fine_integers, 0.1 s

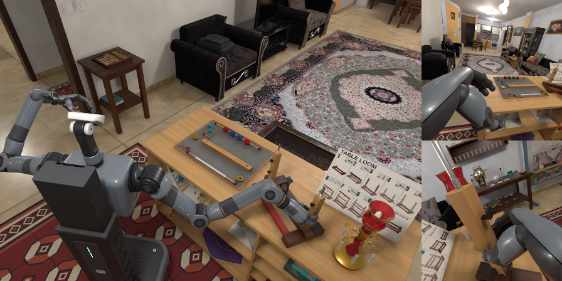R 89 -918 202, 39 -72 -58, -88 -48 0, 24, tips 17 25 124, 25 65 125, 6 66 124, -14 43 56. L 430 253 359, -23 -71 -66, -88 45 -18, 55, tips 17 -11 124, 27 -83 125, 6 -83 125, -16 -83 121. Base. Camera -656 -568 1223, 74 10 -66, 15 -99 2
8889,-91753,20214,20940,-12421,10823,2418,1660,2483,12358,2518,6547,12504,560,6554,12444,-1358,4305,5619,43040,25256,35942,11780,-21097,7443,5539,1701,-1084,12395,2682,-8269,12483,560,-8277,12468,-1581,-8291,12106,0,0,0

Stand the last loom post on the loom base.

8815,-91641,19715,20934,-12419,10825,908,2039,5077,11556,2418,5147,12004,560,5460,12065,-1348,4309,5611,43021,25301,35954,11777,-21097,7451,5555,1709,-1051,12396,2674,-8291,12483,560,-8333,12459,-1582,-8353,12106,-2,-2,-5
